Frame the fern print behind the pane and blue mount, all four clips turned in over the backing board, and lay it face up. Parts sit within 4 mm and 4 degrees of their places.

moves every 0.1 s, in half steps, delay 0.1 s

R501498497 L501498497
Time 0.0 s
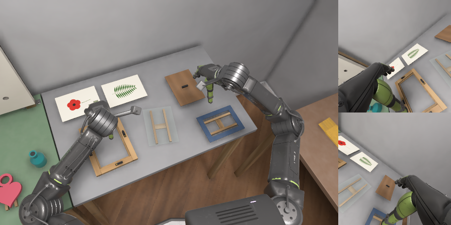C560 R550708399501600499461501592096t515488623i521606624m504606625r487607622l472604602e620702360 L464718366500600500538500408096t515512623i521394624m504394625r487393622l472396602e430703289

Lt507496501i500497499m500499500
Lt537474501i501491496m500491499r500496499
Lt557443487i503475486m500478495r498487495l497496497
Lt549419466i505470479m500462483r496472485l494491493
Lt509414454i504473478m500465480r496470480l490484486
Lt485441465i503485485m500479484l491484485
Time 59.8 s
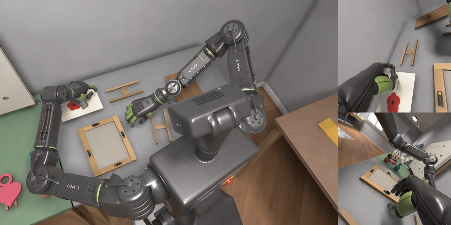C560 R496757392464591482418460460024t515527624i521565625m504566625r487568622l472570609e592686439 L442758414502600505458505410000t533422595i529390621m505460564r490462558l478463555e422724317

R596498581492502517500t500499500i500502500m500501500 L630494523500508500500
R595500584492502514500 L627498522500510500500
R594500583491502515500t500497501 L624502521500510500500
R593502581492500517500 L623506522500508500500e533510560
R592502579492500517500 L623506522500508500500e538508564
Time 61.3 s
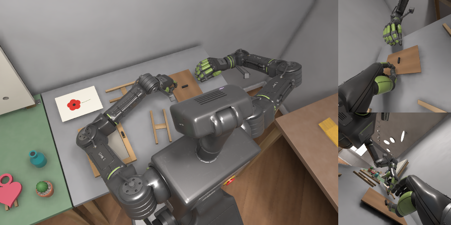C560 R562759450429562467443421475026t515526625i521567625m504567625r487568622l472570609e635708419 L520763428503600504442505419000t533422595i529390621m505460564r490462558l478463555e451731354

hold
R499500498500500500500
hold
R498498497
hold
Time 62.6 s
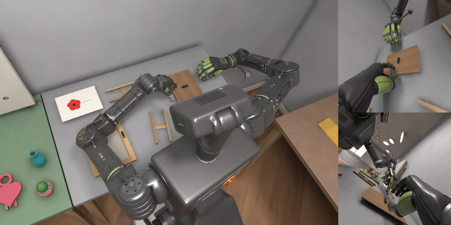C560 R562759450429562467444421475026t515526625i521567625m504567625r487568622l472570609e635709420 L519764428503600504441505419000t533422595i529390621m505460564r490462558l478463555e450731353

hold
R501498497 L500514496
R503500498 L499530494500498500500
L497532495
L498522497
L499516498
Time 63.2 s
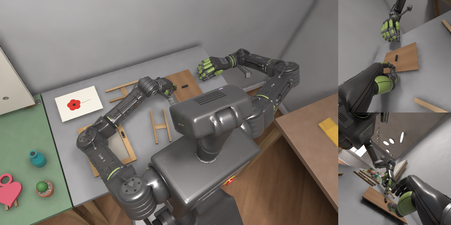C560 R563760450428562467444421475026t515526625i521567625m504567625r487568622l472570609e635709420 L519770427503600504442505419000t533422595i529390621m505460564r490462558l478463555e451734352

L501514497
L500510496
hold
L499500498i500501501
L499500498500500500500
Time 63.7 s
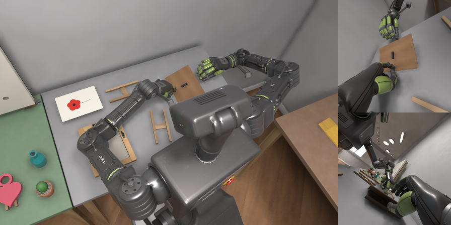C560 R563760450429562467444421475026t515526625i521567625m504567625r487568622l472570609e635709420 L519772427504600504442505419000t533422595i529390621m505460564r490462558l478463555e451736351

Li499501501
hold
hold
R485502491t500506500i500496500m500495500r500494500l500495500
R472508485
R471510483t500506500i500496500m500495500r500494500l500495500
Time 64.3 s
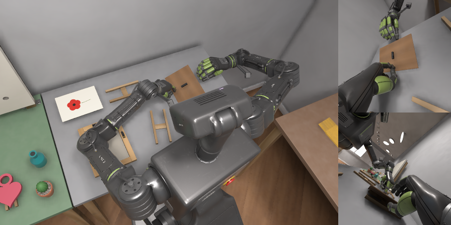C560 R561760449429561467444421475021t515529625i521565625m504565625r487565622l472568609e634709420 L519772427504600504442506419000t533422595i529390622m505460564r490462558l478463555e451736351

R477508486t500505500i500496500m500495500r500494500l500495500
R485506491t500505500i500496500m500495500r500494500l500496500
R491502494t500505500i500495500m500495500r500494500l500496500 Li500500499
Rt500505500i500495500m500495500r500494500l500496500
Rt500505500i500495500m500495500r500495500l500496500
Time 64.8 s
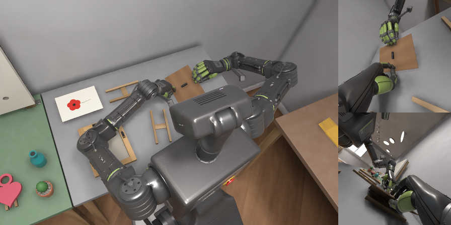C560 R556763447429561467444421475005t515537625i521559625m504557625r487555622l472561609e634710421 L519772427504600504442506419000t533422595i529390621m505460564r490462558l478463555e451736351

Rt500505500i500495500m500495500l500495500 Li499501501
R499498498t500500499i500495500m501500500r500499499l500495500
R499498498t500504498i500498499m501499499r500498499l500494500 Li499502501
Rt500512496i499498498m500497498 Li500501500
Rt501518494i499495497m500495498
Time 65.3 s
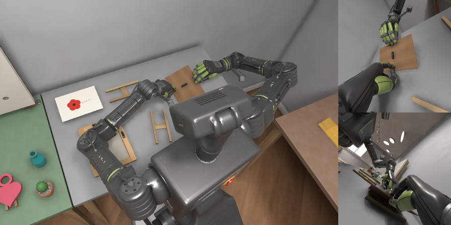C560 R556763447428561467444421475001t515538625i521554625m504554625r487553622l472553609e634710421 L519772427504600504442506419000t533422595i528390621m505460564r490462558l478463555e451736351

Rt502520493i499492497m500494498r501497499
R501498497499500498500r501496498 Li500501501
Rm501494497
hold
L501496497
L502484499
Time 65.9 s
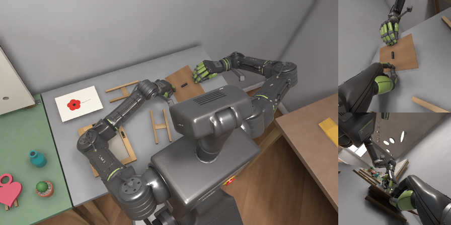C560 R556763447429562466444421475000t515540625i521554625m505554625r487553622l472551609e634710421 L519772427504600504442506419000t533422595i529390622m505460564r490462558l478463555e451736351

L502466499
L502450499
R497488495 L494442494i500499499
R481450488 L454452475
R465408482500500500500 L412468454
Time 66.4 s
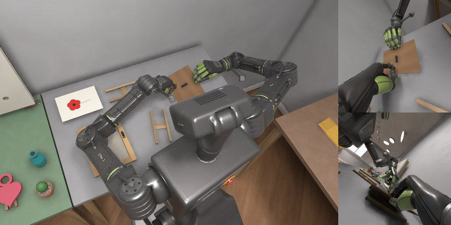C560 R555759446429562466444421475000t516541625i521554625m505554625r487552622l472551609e635709420 L516761426503600504442505419000t533422595i529390621m505460564r490462558l478463555e447731351

R460384478501500502500 L391478443e421486427
R462384474500500507500t501517493i499490496r500499500 L390478441
R451414455499502522500 L391476443
R432450434501502535500 L392478445
R420480421498502539500t499515494i500488495m500494497r500498499 L392478445
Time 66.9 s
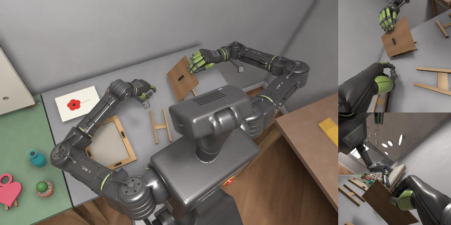C560 R541735436421551467455414475000t516542624i520556626m505553625r487551622l472551609e640703416 L486755411503600504442506419000t533422595i529390621m505460564r490462558l478463555e428727330

R412492416496504538500 L391478446
R408498414493506530500e463532528 L391478443
R411500414492506524500e454536531 L391478443
R411500414491504515500 L391478443
R411502414491502508500 L392478445
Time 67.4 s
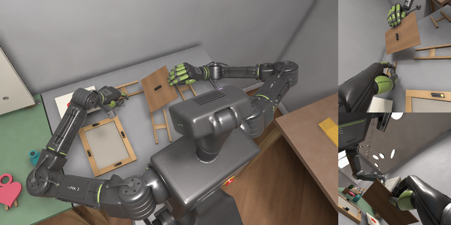C560 R519734416410529468476405482000t516542624i521556626m504553625r487551621l472551609e630712423 L460750398503600504442506419000t533422595i529390621m505460564r490462558l478463555e419721307

R412502416492500503500 L395478445
R410504417495498496500 L392478445
R410506417498496489500e422548523 L392478445
R410506417500492486500 L396478447
R410506417504490483500 L416482456
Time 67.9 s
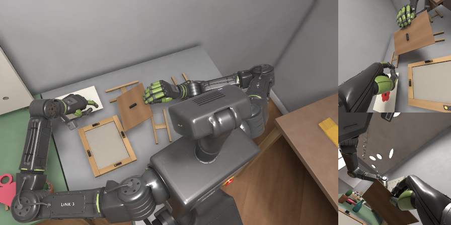C560 R494735394411530465473405486000t516542624i521556626m504553625r487551621l472551609e610726429 L430745384504600504442506419000t533422595i529390621m505460564r490462558l478463555e417716291

R410508420509488480500 L440488469
R410512420512486478500 L468492482
R413512425515486479500 L486494492
R428510439515488483500t498515494i499487495r501499500 L498496497
R449506456513492487500
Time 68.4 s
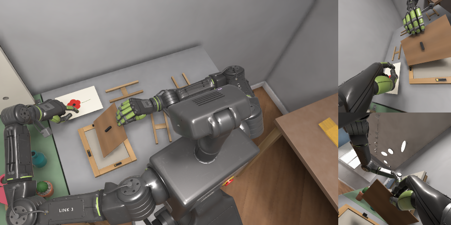C560 R471739372424549458459413473000t516542624i521556626m504553625r487551621l472551609e582732432 L418743379503600504442505419000t533422595i529390621m505460564r490462558l478463555e417715289

R472502478507496493500 L504496500500500500500
R489500490503498498500
hold
hold
hold
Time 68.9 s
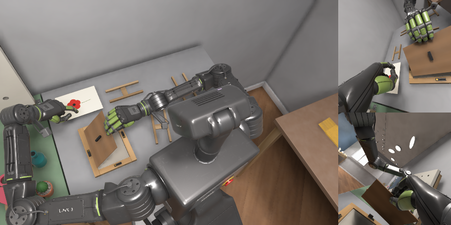C560 R465741367428555458455417468000t516542624i521556626m504553625r488551622l472551609e576731432 L418743378504600504442505419000t533422595i529390621m505460564r490462558l478463555e417715289

hold
hold
hold
L504498500
R504498502 L506498501
Rt498514495m500493497 L506498501
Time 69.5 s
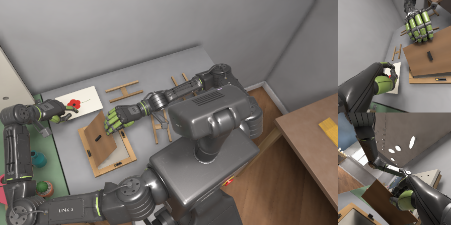C560 R465741367428555458455417468000t516542624i521556626m504553625r488551622l472551609e576731432 L419743379504600504442505419000t533422595i529390621m505460564r490462558l478463555e417715289

R506498501
hold
hold
R506522501501500502500
R508542502504498502500
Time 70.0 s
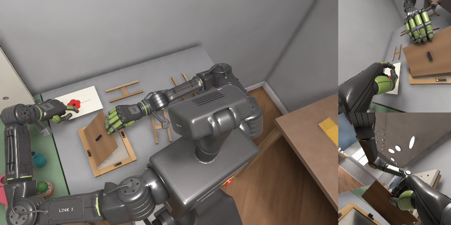C560 R465741368428555458456416468000t516541625i521555625m504553625r488551622l472551609e576731432 L419743379504600504442505419000t533422595i529390621m505460564r490462558l478463555e417715289

R508540502505498504500
R506522501
R503510501
hold
R498498501
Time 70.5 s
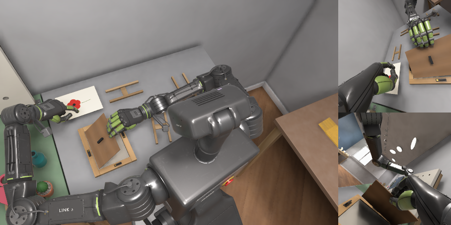C560 R466749368427554459457417465000t516541625i521555625m504553625r488551622l472551609e577732432 L419743379504600504442505419000t533422595i529390621m505460564r490462558l478463555e417715289

R497498502
R498498504
R498498501
R502500496506500501500t498515494r499500500
R505504492509500504500
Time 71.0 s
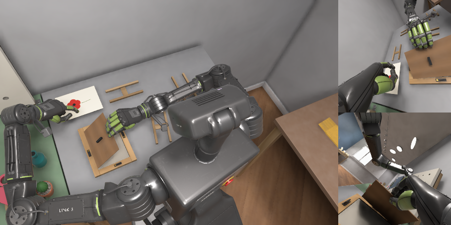C560 R465749369427555459457417465000t516541625i521555625m504553625r488551622l472551609e576732432 L419743379504600504442505419000t533422595i529390621m505460564r490462558l478463555e417715289

R505504492508500505500
R506504494506500501500t498512496i499491497m501495498
R511508498505502490500t499504499i500497499m500498499
R514512500510506478500t500499500i500501500m500501500r500501500l500501500
R514514500511508472500t500497500i500503500m500503500r500503500l500504500
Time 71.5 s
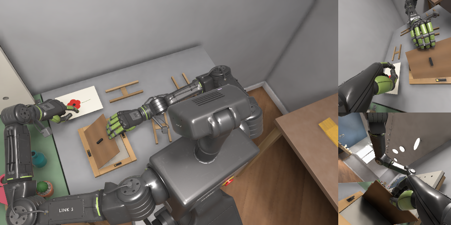C560 R467752368429560464454421460000t515540625i521555626m504553626r487551622l472551609e577732432 L419743379504600504442505419000t533422595i529390621m505460564r490462558l478463555e417715289

R513518501511508472500t500495500i500505500m500505500r500506500l499506500
R509520504511506472500t500483499i500516499m500516499r500516500l500516500
R509520504510506470500t500480499i500518500m500514499r500519500l500521501e488490503
R506520501508506471500i500513500m500515500r501513500l500515501e482494502
R504522500508506471500i500505500r501509500l501510500e475492502 Le500494500
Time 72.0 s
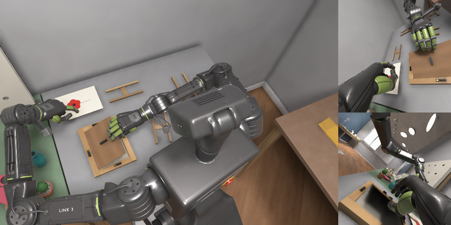C560 R470758369446580475432441457034t515522624i521573625m504569625r487570622l472571610e575730432 L419743379504600504442505419000t533422595i529390621m505460564r490462558l478463555e417715289

R500524500510508470500e468486501
R499524498510508470500t499500500
R496520498508508471500
R497514499508506471500
R507506503511504472500t500501500
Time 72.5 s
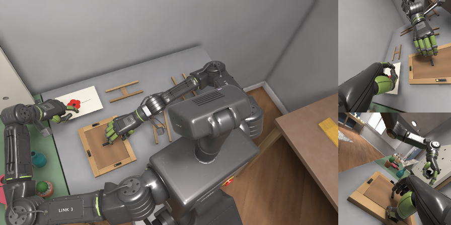C560 R470765369469594484416465458042t515518624i521575625m504575625r488576622l472577610e565726432 L419743379504600504442505419000t533422595i529390621m505460564r490462558l478463555e417714289

R514502508511502476500
R512500504508500486500
R507504500
R497504495
R489504493
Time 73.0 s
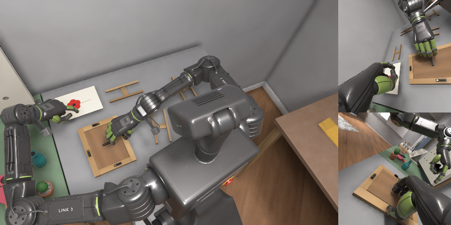C560 R471767370482598491412480457042t515518624i521575625m504575625r488576622l472577610e561721433 L419743379504600504442505419000t533422595i529390621m505460564r490462558l478463555e417714289

R485500491
R486500492
R490496495t500500501
R496490498
R502470499
